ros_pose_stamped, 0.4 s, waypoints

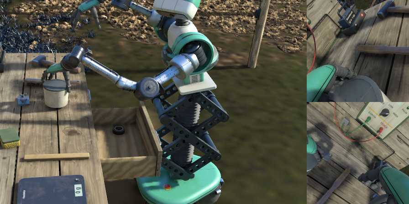R 540 34 1175, 0 0 -100, 100 0 0, 96, tips 15 -12 123, 21 106 124, 4 106 125, -13 107 122, -28 104 102. L 674 204 959, 6 -6 -100, -70 71 -9, 96, tips 15 15 121, 21 -109 123, 4 -111 122, -12 -108 121, -28 -103 103. Camera 699 1973 1859, -23 -85 -48, -97 21 9
right_pose: {position: {x: 0.5398, y: 0.0335, z: 1.1750}, orientation: {x: -0.707, y: -0.707, z: 0.001, w: 0.000}}
right_gripper: {position: 0.0960}
right_thumb: {thumb_x: 0.0149, thumb_y: -0.0120, thumb_z: 0.1231}
right_index: {index_x: 0.0211, index_y: 0.1056, index_z: 0.1242}
right_middle: {middle_x: 0.0039, middle_y: 0.1063, middle_z: 0.1253}
right_ring: {ring_x: -0.0126, ring_y: 0.1067, ring_z: 0.1216}
right_little: {little_x: -0.0282, little_y: 0.1043, little_z: 0.1022}
left_pose: {position: {x: 0.6739, y: 0.2043, z: 0.9592}, orientation: {x: -0.377, y: 0.925, z: -0.039, w: 0.017}}
left_gripper: {position: 0.0960}
left_thumb: {thumb_x: 0.0154, thumb_y: 0.0149, thumb_z: 0.1214}
left_index: {index_x: 0.0213, index_y: -0.1086, index_z: 0.1230}
left_middle: {middle_x: 0.0038, middle_y: -0.1107, middle_z: 0.1216}
left_ring: {ring_x: -0.0125, ring_y: -0.1085, ring_z: 0.1208}
left_little: {little_x: -0.0275, little_y: -0.1028, little_z: 0.1026}

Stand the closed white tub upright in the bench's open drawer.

right_pose: {position: {x: 0.5392, y: 0.0334, z: 1.1750}, orientation: {x: -0.707, y: -0.707, z: 0.000, w: 0.000}}
left_pose: {position: {x: 0.6732, y: 0.2042, z: 0.9667}, orientation: {x: -0.377, y: 0.925, z: -0.040, w: 0.018}}
left_gripper: {position: 0.0940}
left_thumb: {thumb_x: 0.0126, thumb_y: 0.0038, thumb_z: 0.1237}
left_index: {index_x: 0.0204, index_y: -0.0948, index_z: 0.1270}
left_middle: {middle_x: 0.0039, middle_y: -0.1083, middle_z: 0.1220}
left_ring: {ring_x: -0.0122, ring_y: -0.1034, ring_z: 0.1221}
